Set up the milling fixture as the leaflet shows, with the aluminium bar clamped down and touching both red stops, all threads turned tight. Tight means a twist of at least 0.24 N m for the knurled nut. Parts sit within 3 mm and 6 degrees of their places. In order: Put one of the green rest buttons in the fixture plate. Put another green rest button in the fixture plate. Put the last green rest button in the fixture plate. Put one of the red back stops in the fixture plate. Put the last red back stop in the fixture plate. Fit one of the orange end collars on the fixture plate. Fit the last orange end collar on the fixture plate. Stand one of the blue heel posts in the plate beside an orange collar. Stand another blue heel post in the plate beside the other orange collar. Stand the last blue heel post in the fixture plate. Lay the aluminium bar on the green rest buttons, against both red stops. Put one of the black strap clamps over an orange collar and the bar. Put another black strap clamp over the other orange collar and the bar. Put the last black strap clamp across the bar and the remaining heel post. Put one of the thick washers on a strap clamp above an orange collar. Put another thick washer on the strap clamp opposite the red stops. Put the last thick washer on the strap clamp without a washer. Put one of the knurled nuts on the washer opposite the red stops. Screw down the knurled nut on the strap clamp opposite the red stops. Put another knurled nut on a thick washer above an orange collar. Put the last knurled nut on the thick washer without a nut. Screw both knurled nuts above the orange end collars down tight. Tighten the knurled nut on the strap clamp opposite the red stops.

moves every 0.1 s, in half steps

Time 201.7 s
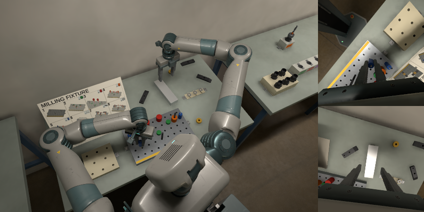C556 R519746468500600500584500554074e597670434 L489760366499600499403499523021e409699340

L664504525
L647510522
L620516518
L577524511
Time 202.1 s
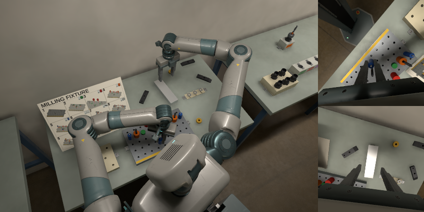C556 R519746468500600500584500554074e597670434 L514761370499600499403499523021e432700353

L539528505
L512524499
L503514498
L501506497
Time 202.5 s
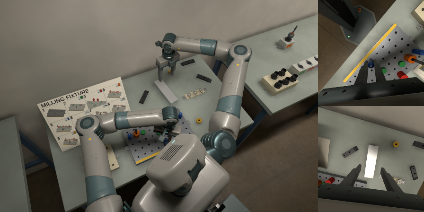C556 R519746467500600500584500554074e597670434 L519765371500600500403500523021e436703354

hold
hold
hold
hold
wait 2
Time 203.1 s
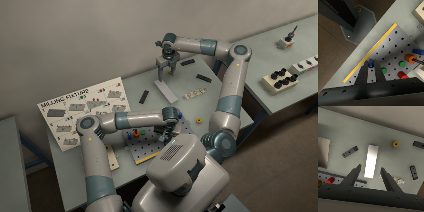C556 R519746467500600500584500554074e597670434 L519766371500600500403500523021e436703354

L501504497
L501508497
L501514497
L501516497
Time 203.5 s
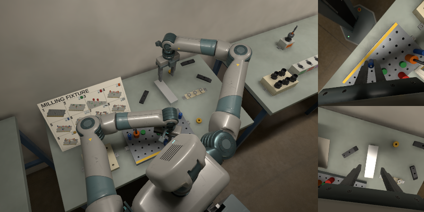C556 R519746467500600500584500554074e597670434 L519767371500600500403500523021e436704354

L501520497
L499524496
L501520497
L501514497
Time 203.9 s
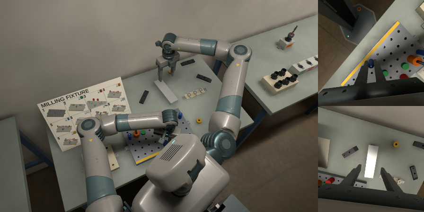C556 R519746467500600500584500554074e597670434 L519771371500600500403500523021e436706354

hold
hold
hold
R501512497 L501500497500500500511
R501530497 L501498497
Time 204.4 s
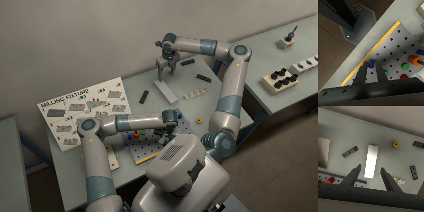C556 R519747467500600500584500554074e597670434 L519772371500600500403500523032e436707354

R501564497 L501484497
R501588497 L498462497
R501600497 L494426494
R499592496 L485396488502500499509
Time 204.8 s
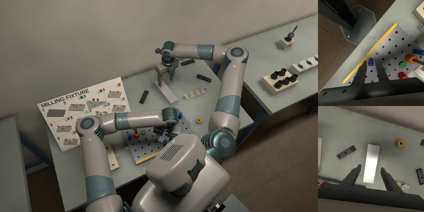C556 R519761468500600499584500554074e596675436 L518765371500600500403500523041e436704354

R501572497e492524506 L458378473e456400488
R499550496e491512504 L427380455500500500510e425388471
R501528497e492506503 L393404437
R498512497e497510502 L371432423498500501509
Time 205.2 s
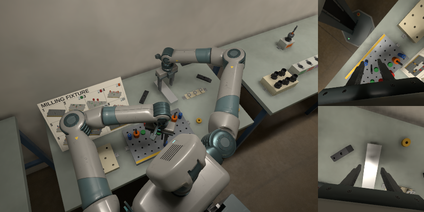C556 R519770467500600500584500554074e595678436 L507747364500600501403500524060e426688351

Re498506501 L357462415
L350482413
L352496412
L354502412
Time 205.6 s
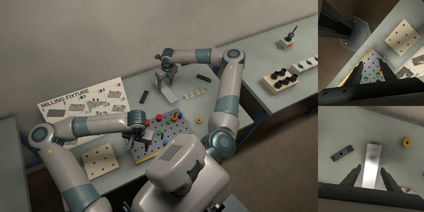C556 R519770468500600500584500554074e595678436 L483743351500600501403500523060e403685335

L371506423
L392508433
L422510451
L446510466
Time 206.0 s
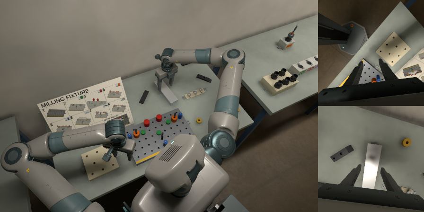C556 R519770467500600500584500554074e595678436 L466745341500600501403500523060e387687317

L471510481
L485506488
L496504493500500500500
hold
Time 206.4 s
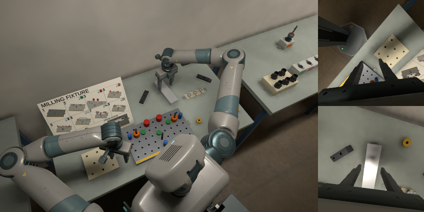C556 R519770468500600500584500554074e595678436 L463746340500600500403500523060e384688313

hold
hold
R504508492
R507522488
R508538487
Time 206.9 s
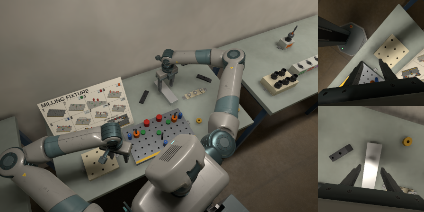C556 R520772467500600500584500554074e595679436 L463746340500600500403500523060e384689313

R506548491
R504546495
R501538497
R498522497
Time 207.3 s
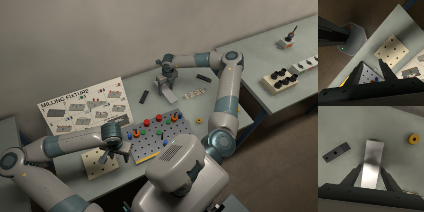C556 R520780466500600500584500554074e595682437 L463746340500600500403500524060e384689313

R499510496
R501502497
hold
R501498497500500500460
R499498498500500500460
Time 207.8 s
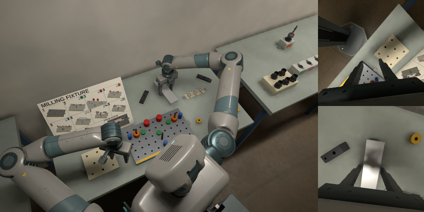C556 R521781466500600500584500554074e595683437 L463746340500600500403500524060e384689313

R499498498500500500460
hold
hold
R501496497501500502460
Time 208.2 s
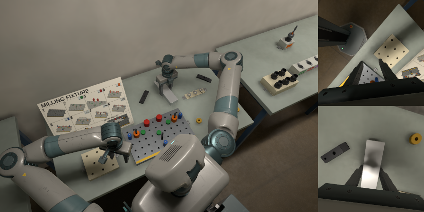C556 R520781466500600499584500554057e594683437 L463746340500600500403500523060e384689313

R501496497501500502490
R501496497500500500490
R501496497500500500490
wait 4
R499482496
R499462496500498500500
R498422489500490500500
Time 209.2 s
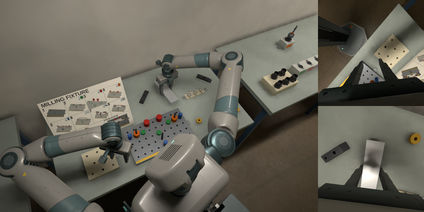C556 R521781466500600499584500554058e595683437 L463746340500600500403500524060e384689313

R495384482503476501500e518458491 L499498496
R491354458503456501500e517448489
R486348432501438502500e516444487
R479366401500422500500e514454488
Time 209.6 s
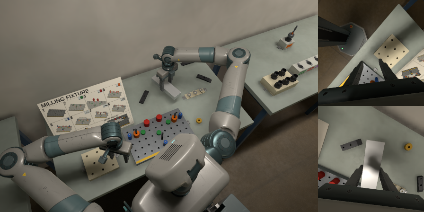C556 R519758459500600500568500574058e599675435 L463746340500600500403500524060e384689312

R475394372500412500500e506460491
R470430351500402500500e489472498
R467456339499398498500e476476504
R467478332499398498500e461480510
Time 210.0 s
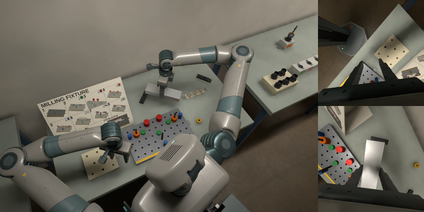C556 R514748437500600501520499598058e599670434 L463746340500600500403500523060e384689312

R469488331499402498500e446478512
R467498329497408499500e431478515
R467506332497418499500e413480517
R470520347498436501500e406488517
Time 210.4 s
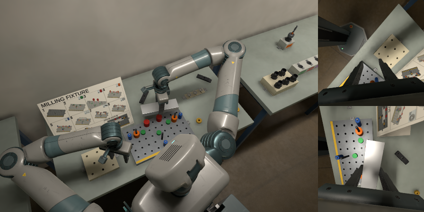C556 R509749410500600501470500595058e589667436 L463746340500600500403500524060e384689313

R476534371498454501500e404496514
R484552412e425516514
R493564450e448532513
R497560478e471534510
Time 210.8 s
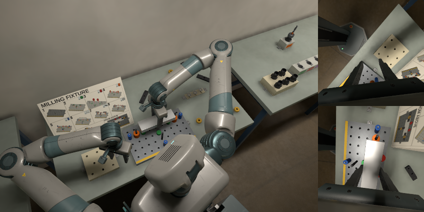C556 R506758397500600500456500590058e577668439 L463746340500600500403500523060e384689313

R501546490500498500500e481530508
R501526494e488518503
R499510496e495510503
Re496502501
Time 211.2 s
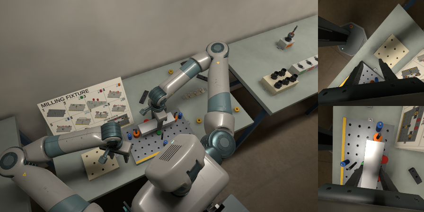C556 R506764396500600500455500589058e574672440 L463746340500600500403500524060e384689313

hold
hold
hold
R501498497
R501502497
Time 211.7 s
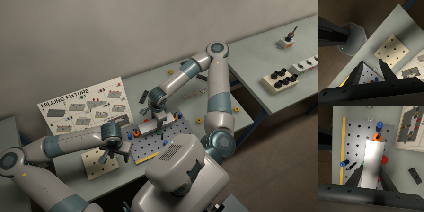C556 R506764396500600500455500589058e574672440 L463746340500600500403500523060e384689313

R501506497
R501508497
R501512497
R499518496
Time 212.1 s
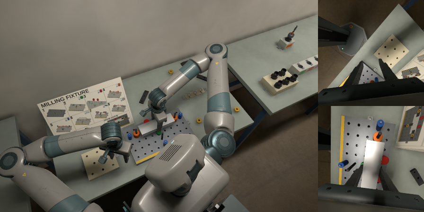C556 R506767396500600500455500589058e574674440 L463746340500600500403500523060e384689313

R499520496
R501520494
R501512497e493508500
R501506497e498504501
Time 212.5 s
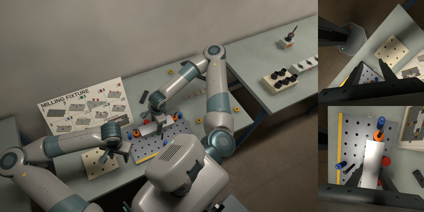C556 R506771396500600500455500589058e573677441 L463746340500600500403500524060e384689313

R499498498e497498499
R498494501e496498498
R497494502e499498498
R496492505e502498499
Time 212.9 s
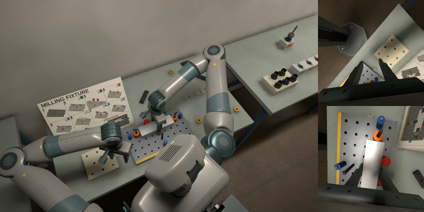C556 R506772397500600500455500590058e572677441 L463746340500600500403500523060e384689313

hold
hold
hold
R497500502501500502510
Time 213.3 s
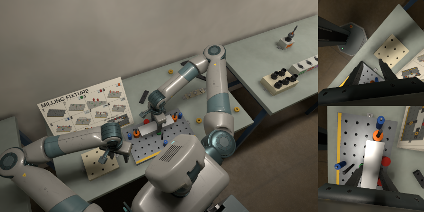C556 R506771397500600499455501590058e573677440 L463746340500600500403500524060e384689313

hold
hold
hold
R502496496
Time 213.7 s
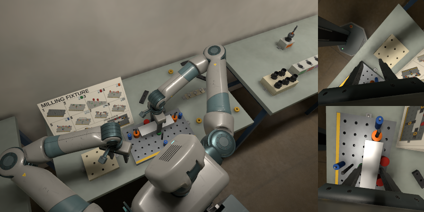C556 R505772397500600500456500590068e573677441 L463746340500600500403500523060e384689313

R502484496
R501466497
R499442498e507462493
R498424504502502499497
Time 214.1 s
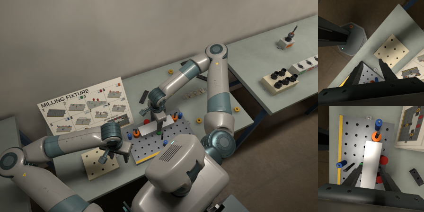C556 R505766398500600500456500590068e574675440 L463746340500600500403500524060e384689313

R490426528502516499500
R481442558499536498496
R470464588499568498500
R465480605500594500495e511492498
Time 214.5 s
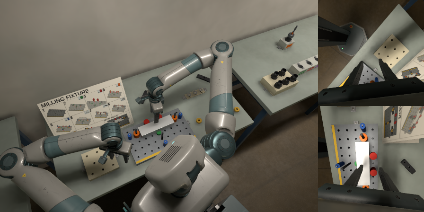C556 R502757407500600500478500597055e578669439 L463746340500600500403500524060e384689313

R463488607502614499500e500494500
R464492601503622501494e493494500
R467494594503624501500e488496501
R469498590503624501495e484496501
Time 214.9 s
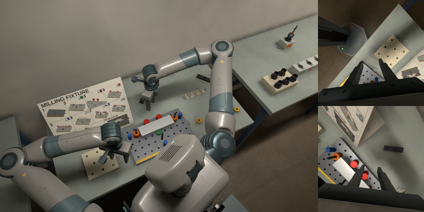C556 R496756424500600499544500590044e578668439 L463746340500600500403500523060e384689313

R469500590503624501500
R470504588502626499500
R468510589502626499500
R469518590503624501500e463510506
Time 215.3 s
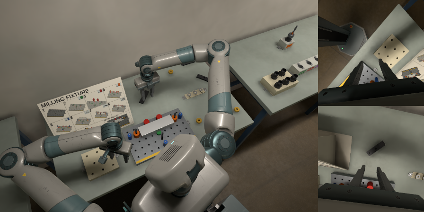C556 R491757439501600499592500539044e574669439 L463746340500600500403500524060e384689313

R467534592503622501500e454518507
R469550590503618501500e451520506
R476568572503594501500
R483574550503566501500
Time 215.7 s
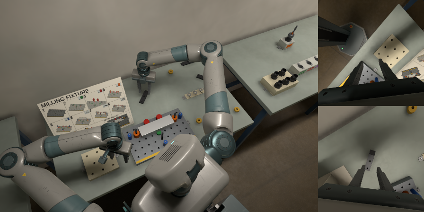C556 R487766453500600499598499479044e567672440 L463746340500600500403500524060e384689313

R491566526503536501500
R497550509
R500530500
hold
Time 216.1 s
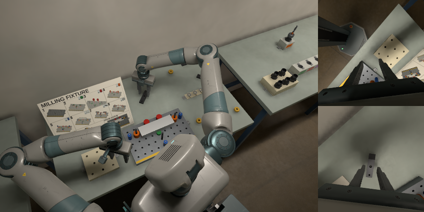C556 R486774456500600500595500468044e564676441 L463746340500600500403500524060e384689313

hold
R499500498
hold
hold
hold
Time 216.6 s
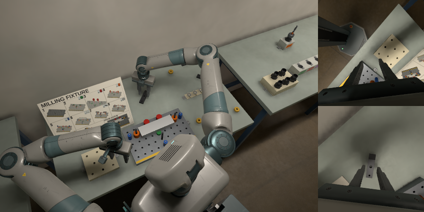C556 R486775456500600500595500468044e564677441 L463746340500600500403500524060e384689313

R499512498
R499526498
R499536498
R499536498
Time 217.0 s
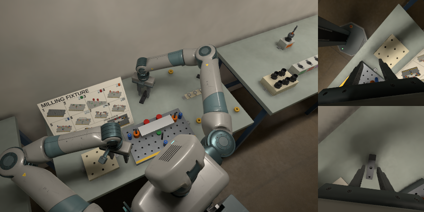C556 R486778456500600500595500468044e563679441 L463746340500600500403500523060e384689313

R501526497
R501514497
R501504497
hold
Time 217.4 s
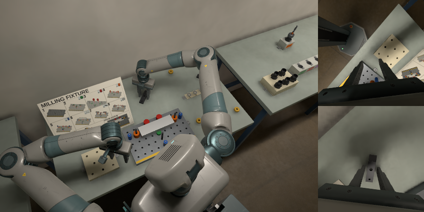C556 R486782456500600500595500468044e563681441 L463746340500600500403500523060e384689313

hold
R501498497500500500460
R501498497500500500460
R501498497500500500460
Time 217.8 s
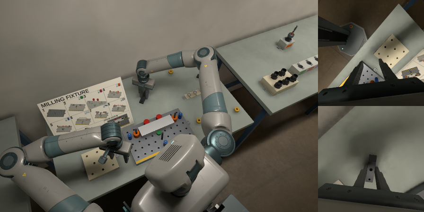C556 R486782456500600500595500468029e563681441 L463746340500600500403500524060e384689313

R501498497500500500490
R501498497500500500490
R501498497500500500490
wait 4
R501482497
R501462497500496500500
R503424493500480500500
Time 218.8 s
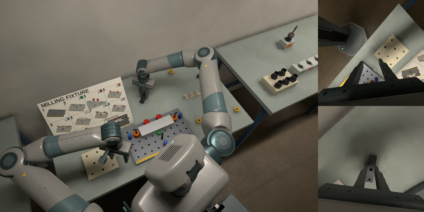C556 R486781456500600500595500468028e563680441 L463746340500600500403500524060e384689313

R508392487500458500500
R523370473500426500500e539440490
R538368460500400500500e557442488
R552384448500382500500e566452487
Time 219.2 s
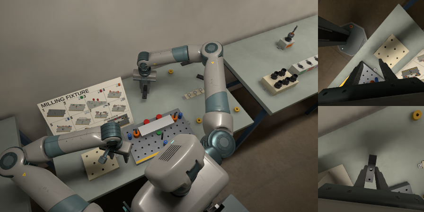C556 R489763453500600500600500502028e570671440 L463746340500600500403500524060e384689313

R564406438500376500500e573472487
R571434431499374498500e578484487
R577454424499374498500e578498487
R581470419499374498500e577504485
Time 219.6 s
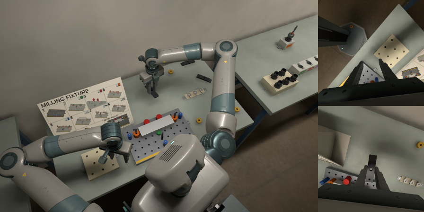C556 R498751444500600501581500559028e583667437 L463746340500600500403500524060e384689313

R583482416499372498500e581514484
R588492412499372498500e582518482
R593498409499374498500e584522478
R599500403499378498500e590524473
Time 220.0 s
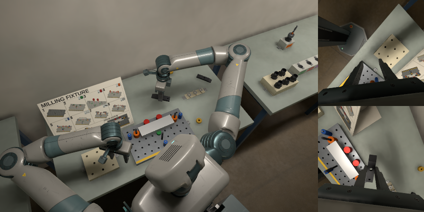C556 R513748430500600501513499599028e598670434 L463746340500600500403500523060e384689313

R602502398497386499500e591528468
R595508405497412499500
R579514421499442498500
R552522448499470498500
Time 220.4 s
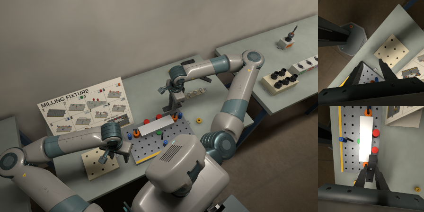C556 R529750415499600501460499592028e612675429 L463746340500600500403500524060e384689312

R526526471
R508520487
R501512494
hold
